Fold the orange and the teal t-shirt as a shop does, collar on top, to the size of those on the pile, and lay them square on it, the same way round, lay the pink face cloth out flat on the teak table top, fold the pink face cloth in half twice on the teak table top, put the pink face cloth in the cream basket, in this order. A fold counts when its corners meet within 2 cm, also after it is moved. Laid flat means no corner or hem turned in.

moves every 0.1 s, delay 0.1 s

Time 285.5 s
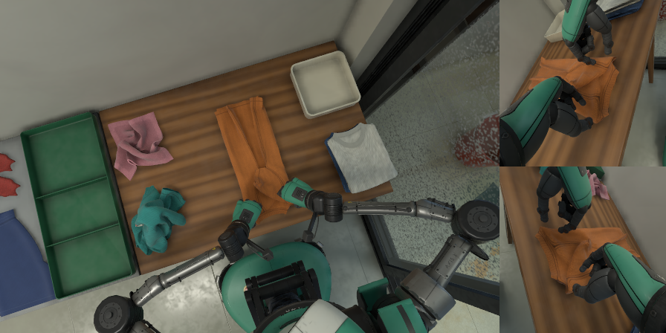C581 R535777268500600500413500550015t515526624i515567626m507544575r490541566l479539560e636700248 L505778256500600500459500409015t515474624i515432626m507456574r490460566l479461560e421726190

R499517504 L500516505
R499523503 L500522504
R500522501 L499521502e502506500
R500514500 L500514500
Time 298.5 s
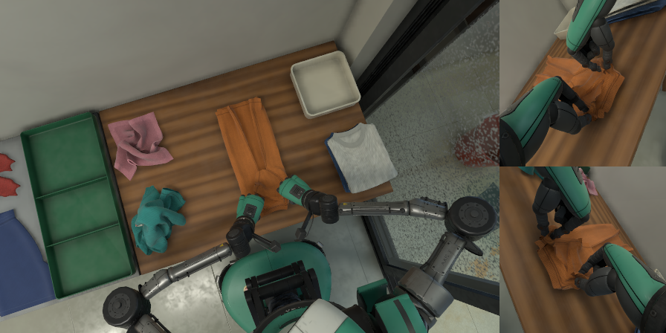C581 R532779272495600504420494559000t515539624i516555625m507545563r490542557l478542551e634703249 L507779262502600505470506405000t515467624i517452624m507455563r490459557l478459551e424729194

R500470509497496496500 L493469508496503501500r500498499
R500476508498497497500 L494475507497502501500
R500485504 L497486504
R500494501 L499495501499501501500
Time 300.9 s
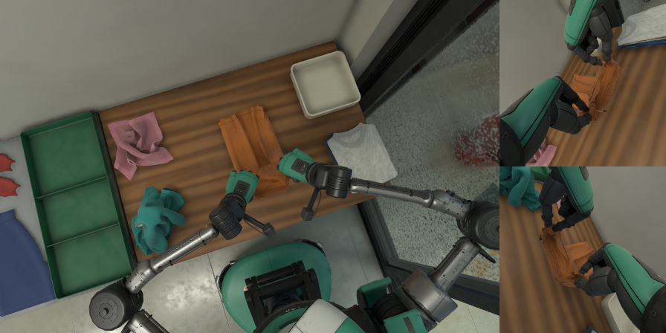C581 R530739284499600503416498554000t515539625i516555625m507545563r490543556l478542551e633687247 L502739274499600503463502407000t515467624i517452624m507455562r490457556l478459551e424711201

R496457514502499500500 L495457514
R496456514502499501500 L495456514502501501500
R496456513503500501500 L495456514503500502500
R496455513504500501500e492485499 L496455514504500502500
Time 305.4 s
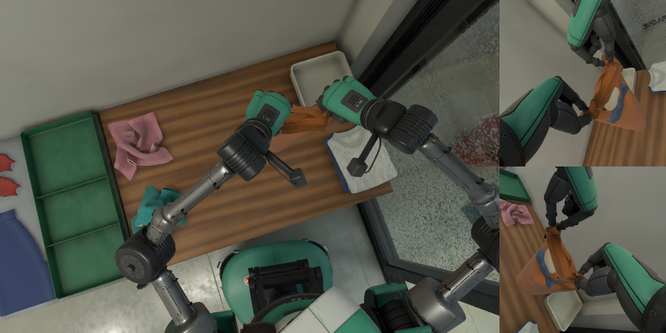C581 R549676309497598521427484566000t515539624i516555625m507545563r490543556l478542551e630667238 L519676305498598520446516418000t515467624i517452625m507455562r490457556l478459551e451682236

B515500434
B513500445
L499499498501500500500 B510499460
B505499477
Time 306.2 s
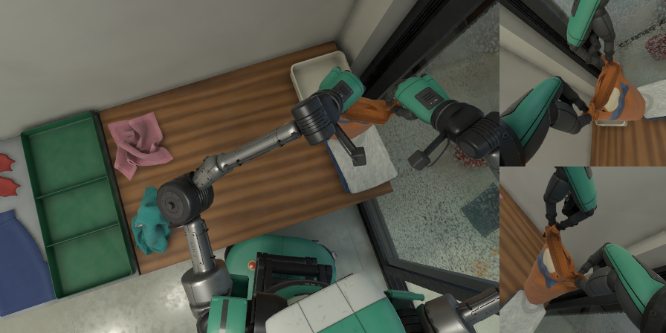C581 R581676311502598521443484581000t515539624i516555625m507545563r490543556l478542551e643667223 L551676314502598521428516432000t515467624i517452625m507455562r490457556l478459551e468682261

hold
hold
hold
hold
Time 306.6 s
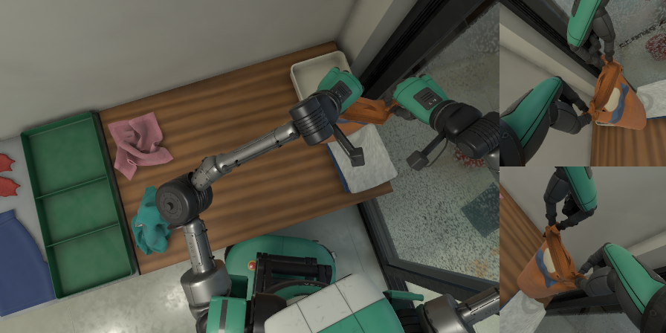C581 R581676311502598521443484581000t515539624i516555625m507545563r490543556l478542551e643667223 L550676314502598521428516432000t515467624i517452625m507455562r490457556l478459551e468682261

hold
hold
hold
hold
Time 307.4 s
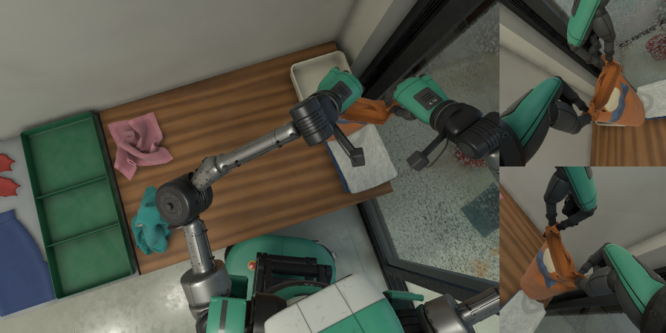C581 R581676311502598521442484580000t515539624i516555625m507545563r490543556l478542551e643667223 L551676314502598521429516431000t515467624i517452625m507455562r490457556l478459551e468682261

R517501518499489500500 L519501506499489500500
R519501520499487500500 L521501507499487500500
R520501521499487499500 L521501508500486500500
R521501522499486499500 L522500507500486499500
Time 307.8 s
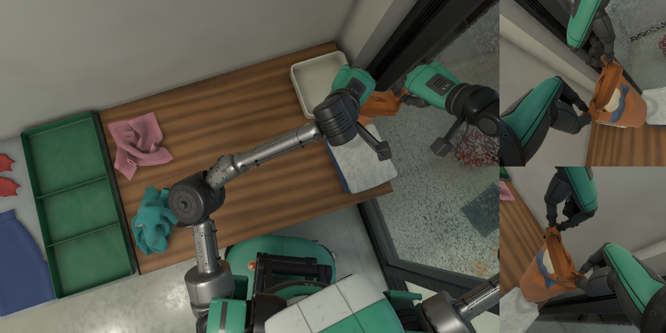C581 R587676318499598520431485571000t515539624i516555625m507545563r490543556l478542551e642671228 L558676316499598519440515421000t515467624i517452625m507455562r490457556l478459551e477679262

R520502522499486500500 L523500507499486499500
R519502521499487500500 L522501507499487500500
R518501519499488500500 L520501507500488500500
R515500516500490499500 L516500506500490500500
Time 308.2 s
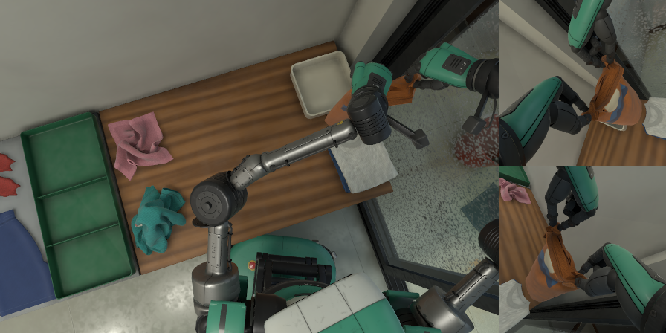C581 R595677327496598518419486557000t515539624i516555625m507545563r490543556l478542551e634674237 L567677319496598517457514411000t515467624i517452624m507455562r490457556l478459551e489675261

R511500512500492499500 L512499504500492500500
R506500507 L506499502500495500500
R503500502 L502500500
R501499500500500500500
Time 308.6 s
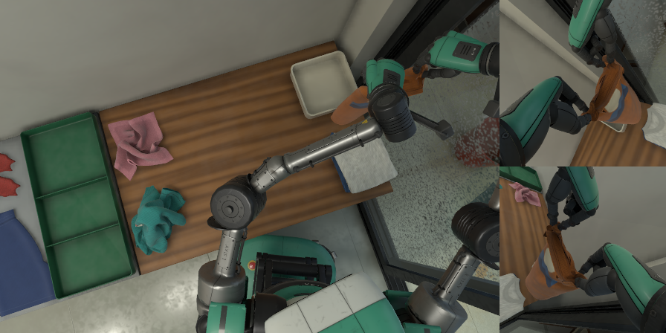C581 R600677332495598517413487547000t516539624i516555625m507545563r490543556l478542551e621673244 L572677321494599516467514407000t515467624i517452624m507455562r490457556l478459551e498673259

hold
hold
hold
hold
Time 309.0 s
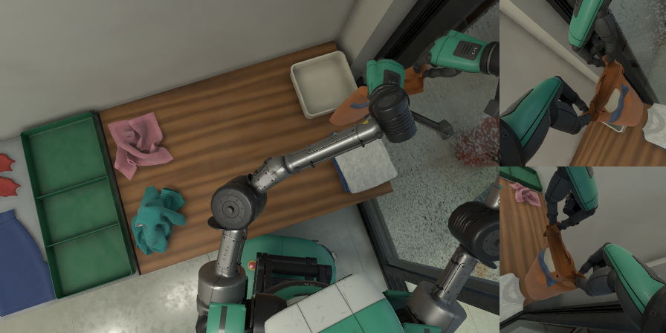C581 R600677332494598516413487547000t516539624i516555625m507545563r490543556l478542551e620673244 L572677321494598516467514406000t515467624i517452624m507455562r490457556l478459551e498673259

hold
hold
hold
hold
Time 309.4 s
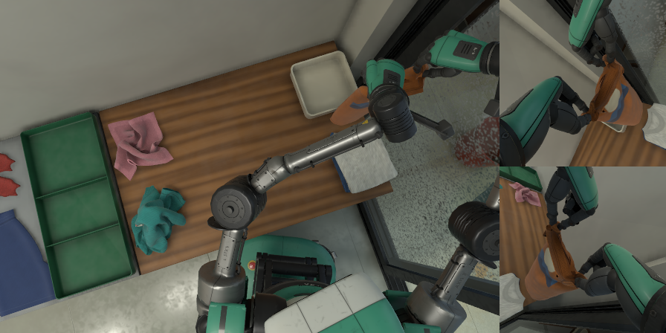C581 R600677332494598516413487547000t516539624i516555625m507545563r490543556l478542551e620673244 L572677321495598516467514407000t515467624i517452624m507455562r490457556l478459551e498673259

hold
hold
hold
hold
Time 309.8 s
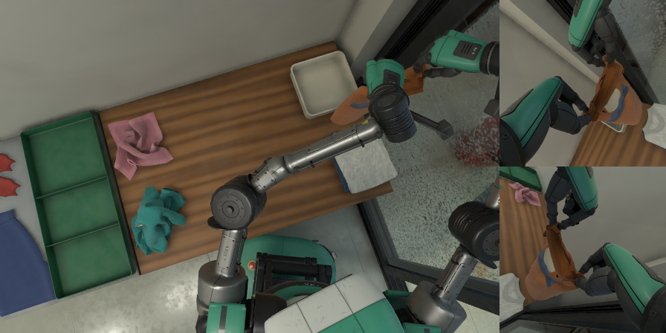C581 R600677332494598516413487547000t516539624i516555625m507545563r490543556l478542551e620673244 L572677321495598516467514407000t515467624i517452624m507455562r490457556l478459551e498673259

hold
hold
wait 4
R501505499 L501504499
R503510498499500500500 L502508497499500500500
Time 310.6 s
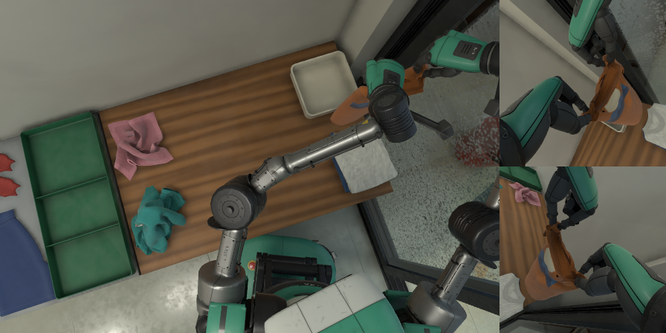C581 R600677332494598517413487547000t516539624i516555625m507545563r490543556l478542551e620673244 L572677321495598516467514407000t515467624i517452624m507455562r490457556l478459551e498673259

R505515496 L504513496498500499500
R505516495499500499500 L505514494
R505517493498500499500e523506491 L506515492498500499500e497504501
R505516491 L506514490498500500500
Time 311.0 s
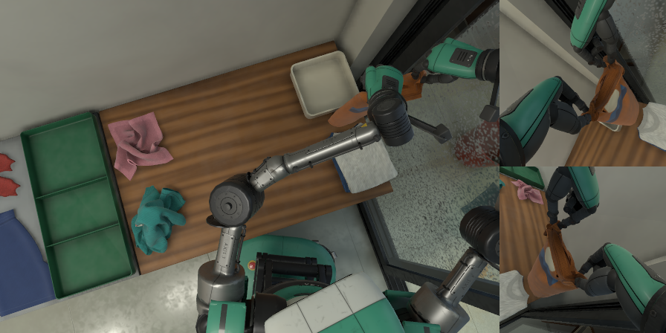C581 R602683331495599515413489548000t516539624i516555625m507545563r490543556l478542551e628676242 L574682319496599515467513406000t515467624i517452624m507455562r490457556l478459551e497676260

R506513488498500500500 L506512488498500500500
R507512486498500499500 L506511485498500499500
R508510484498500499500 L507509483498500499500
R508509482498500499500 L507508482497500499500
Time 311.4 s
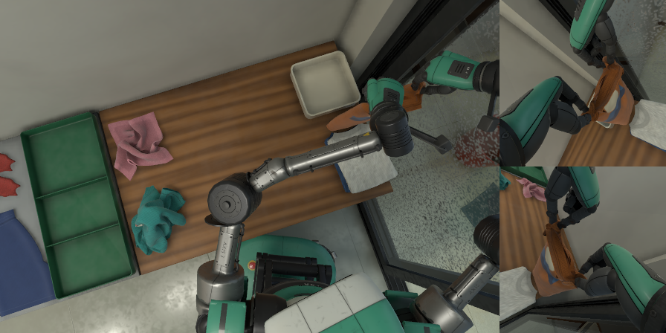C581 R604689326496599512413491548000t516539624i516555625m507545563r490543556l478542551e637679238 L576688314496599512468510406000t515467624i517452624m507455562r490457556l478459551e496677261

R508506480498499500500 L507506481
R508504480498499500500 L507504482498500500500
R507502483498500499500 L506502484498500500500
R505501486498500499500 L504502486
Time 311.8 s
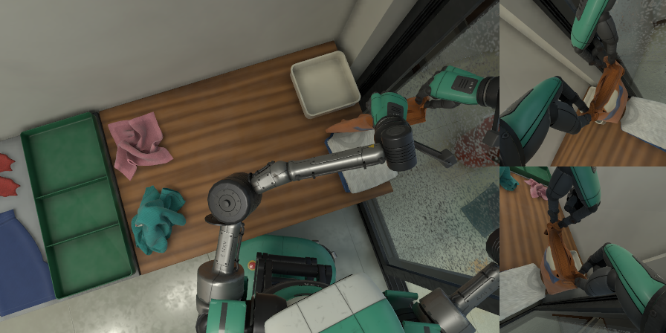C581 R608692318497599510412492548000t516539624i516555625m507545563r490543556l478542551e645681232 L579690307497600509468508406000t515467624i517452624m507455562r490457556l478459551e496678261

R502500491 L502501491
hold
hold
hold
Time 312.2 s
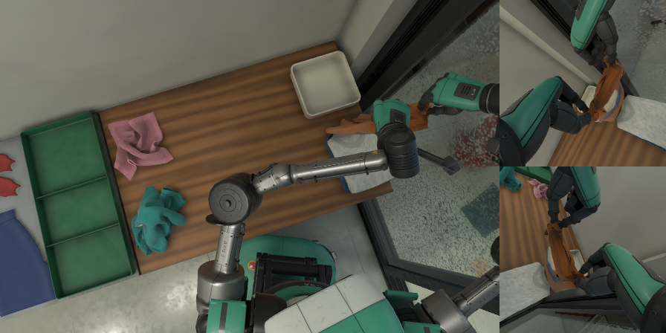C581 R609692315497600508412494548000t516539624i516555625m507545563r490543556l478542551e647682229 L580690304497600508468507406000t515467624i517452624m507455562r490457556l478459551e496678261

hold
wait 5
R502501496 L501501496
R504503492499500500500 L503503492499500499500
R506504488 L505504488
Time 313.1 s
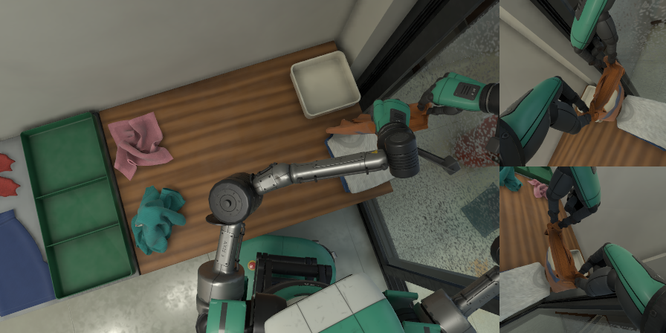C581 R609692315497600508412494548000t516539624i516555625m507545563r490543556l478542551e648682229 L580691304497600508468507406000t515467624i517452624m507455562r490457556l478459551e496678261

R506505487498500499500e509501488 L506505486498500500500
R506506485498500499500 L506506484498500500500
R506507483498500499500 L506508483498500499500
R507510482498500499500 L507509482498500499500
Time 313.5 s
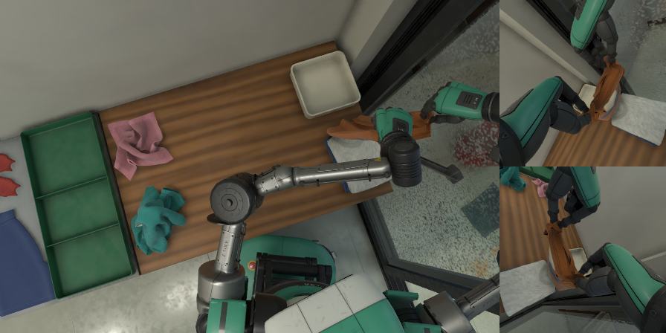C581 R611694310498600506412495548000t516539624i516555625m507545563r490543556l478542551e651683225 L583693299498600506468505405000t515467624i517452624m507455562r490457556l478459551e497679262

R508511482498500499500 L507510482497500500500e502502500
R507511483498500500500 L507511482497500500500e501502500
R507511483498500500500 L506512483e501501500
R506511484498500500500 L506512484498500499500e502503501
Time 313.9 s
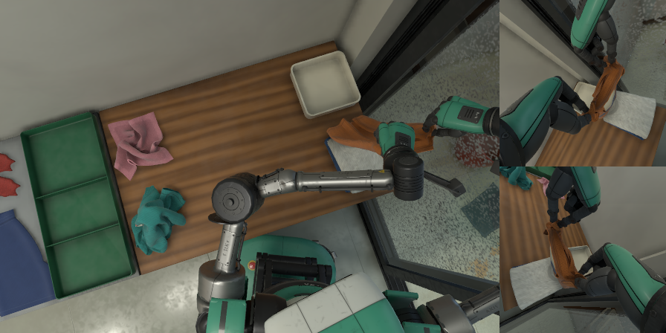C581 R614699303499600504413497548000t516539625i516555625m507545563r490543556l478542551e656686219 L585697292499600503468502405000t515467624i517452624m507455562r490457556l478459551e497680262

R506512485498500499500 L505512485
R505511487 L505511487
R504511489498500499500 L504511489499500500500
R503509491 L503509490498500500500
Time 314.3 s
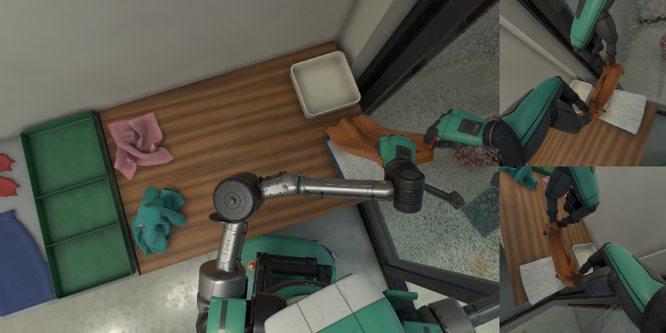C581 R616704297500600501413499549000t516539625i516555625m507545563r490543556l478542551e660689214 L588702286500600501468501405000t515467624i517452624m507455562r490457556l478459551e498682262

R502507493 L502508492
R502504496
hold
hold
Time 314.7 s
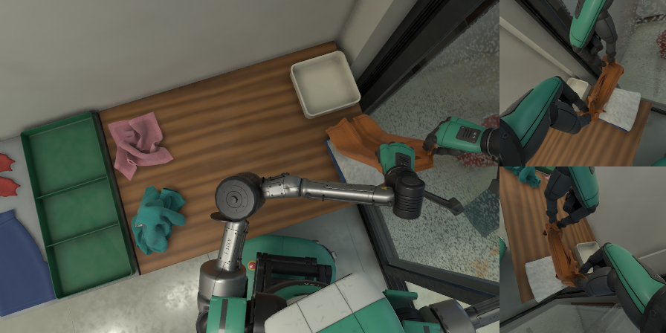C581 R617707294500600500413500549000t516539625i516555625m507545563r490543556l478542551e662691211 L589705283500600500468500405000t515467624i517452624m507455562r490457556l478459551e499683263

hold
hold
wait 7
R501499496499500500500 L501499496
R502498492 L502498492499499500500
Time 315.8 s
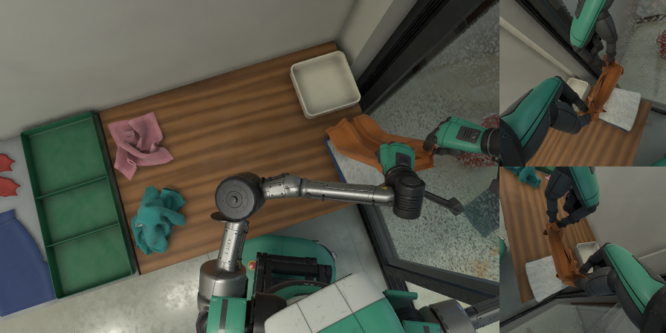C581 R617707294500600500413500549000t516539625i516555625m507545563r490543556l478542551e662691211 L589705283500600500468500405000t515467624i517452624m507455562r490457556l478459551e499683263

R504496488499501500500 L504496488
R505495486499502499500e504498489 L505496486499498499500e504492496
R505495485 L505496485e501485494
R505495486498501499500 L504495486498498499500e503486494
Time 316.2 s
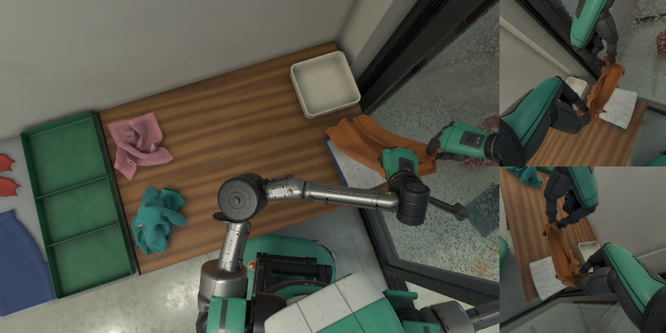C581 R619706290500600499413501550000t516539625i516555625m507545563r490543556l478542551e663691208 L590704279500600499469499405000t514467624i517452624m507455562r490457556l478459551e500682262

R504497488498501500500 L504496488e504490495
R504498491 L503497491498499500500e504493496
R503498495499501500500 L502498495e502495497
R501499497 Le500496498
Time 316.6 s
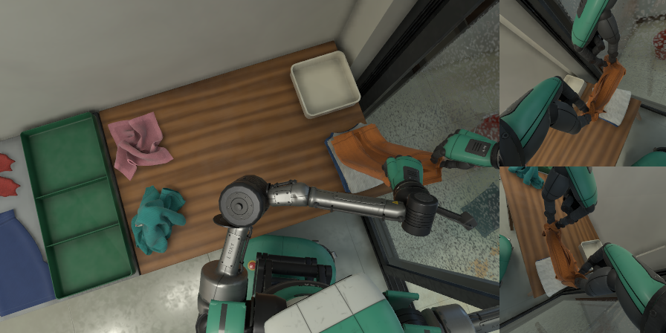C581 R621705285501600497414502551000t516539625i516555625m507545563r490543556l478542551e664691205 L592703274501600497471497404000t514467624i517452624m507455562r490457556l478459551e501677260

hold
R499499500
hold
hold
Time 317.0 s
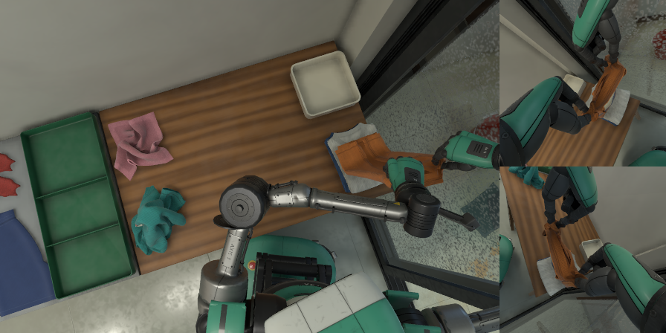C581 R621705284501600496414503551000t516539625i516555625m507545563r490543556l478542551e664691204 L592703273501600496471497404000t514467624i517452624m507455562r490457556l478459551e501676259

hold
hold
hold
hold
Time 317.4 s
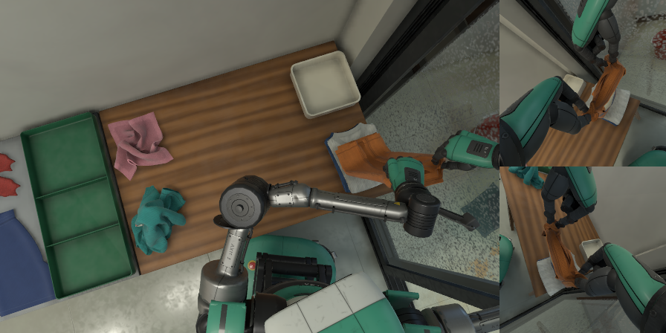C581 R621705284501600496414503551000t516539625i516555625m507545563r490543556l478542551e664691205 L592703273501600496471497404000t514467624i517452624m507455562r490457556l478459551e501676259

hold
hold
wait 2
R498498504502500500500 L498498504501500500500
R495496509503499500500 L495497509503500501500
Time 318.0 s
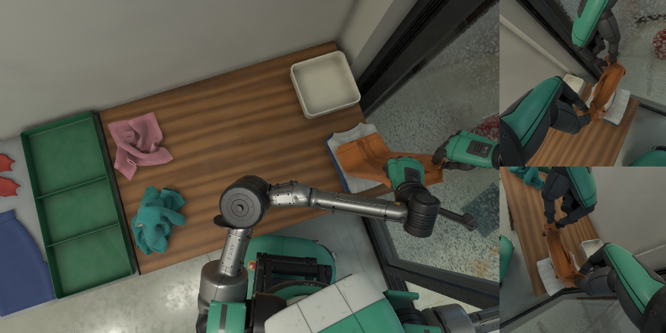C581 R621705284501600496414503551000t516539625i516555625m507545563r490543556l478542551e664691205 L592703273501600496471497404000t514467624i517452624m507455562r490457556l478459551e501676259

R493495514503499501500 L493495514504501501500
R492494517504499501500 L492494517504501501500
R492494518505499502500 L491493519504501501500
R492493518505499501500 L491493518504501502500
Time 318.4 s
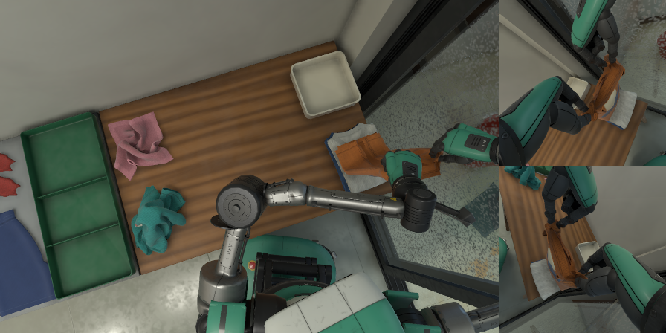C581 R618703289500600500414500551000t516539625i516555625m507545563r490543556l478542551e663690208 L590701278500600501470501405000t514467624i517452624m507455562r490457556l478459551e499676259

R493494515504500501500 L493494515504501501500
R494495512503500501500 L494495512503500501500
R496497507 L496497507
hold
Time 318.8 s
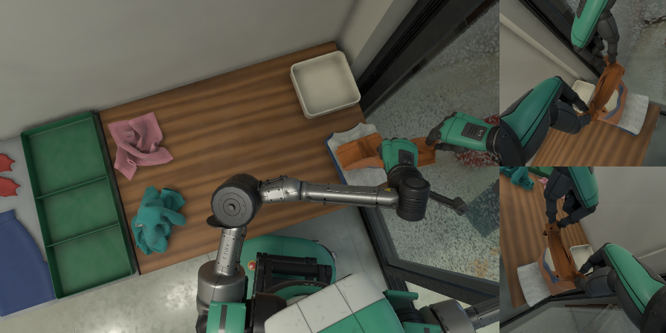C581 R615701296498600506413495550000t516539625i516555625m507545563r490543556l478542551e661689212 L587699285498600505469505405000t514467624i517452624m507455562r490457556l478459551e497675260

L500499499501500500500
hold
hold
R500500500
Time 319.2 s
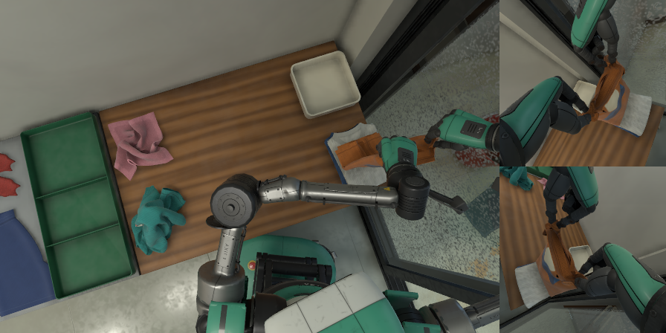C581 R615700297498600506413495550000t516539625i516555625m507545563r490543556l478542551e661689213 L587698286498600507469506405000t514467624i517452624m507455562r490457556l478459551e497675260

R500500500
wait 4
R499495502 L498495503
R497489505501499500500 L497490505
R495484508 L496485508501501500500
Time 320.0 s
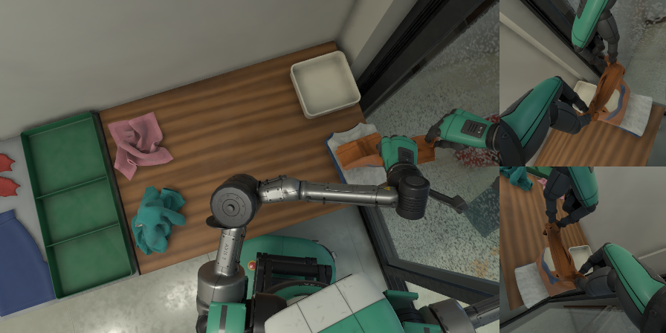C581 R615699297498600506413495550000t516539625i516555625m507545563r490543556l478542551e660689213 L586697286498600507469506405000t514467624i517452624m507455562r490457556l478459551e497675260

R495483510501499500500e492490508 L495483509
R494483512502500500500e491488509 L494482512502501501500
R493485514502500501500 L493484514
R493489515502499501500 L492489515502501501500
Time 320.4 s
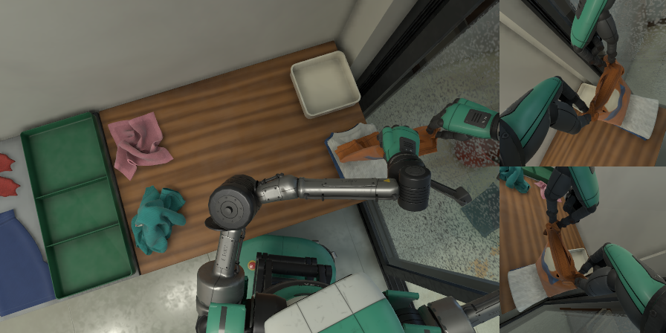C581 R613693302497600508413494549000t516539625i516555625m507545563r490543556l478542551e657685217 L584691291497600508468507405000t514467624i517452624m507455562r490457556l478459551e496673259

R492494516502499500500 L492493517
R491497518502500500500 L491497518502500500500
R491499518502500500500 L491499518502500500500
R492500517502500501500 L491500517502500501500
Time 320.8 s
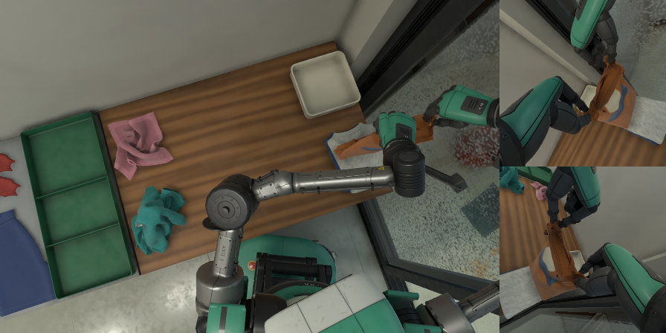C581 R610690309496599511413492548000t516539624i516555625m507545563r490543556l478542551e653682223 L581688298497599510468509406000t514467624i517452624m507455562r490457556l478459551e495673259

R492500515 L492500516502500501500
R494499514502500500500 L494500514
R495499511 L495499511501500500500
R497500507501500500500 L496499506501500500500
